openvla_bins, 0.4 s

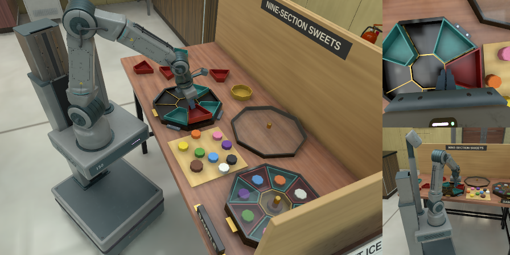R 4 -96 1167, 22 63 74, 40 64 -66, 2. Base. Camera 790, 3 -72 -69

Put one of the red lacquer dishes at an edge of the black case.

127 137 137 128 128 128 0 128 128 128
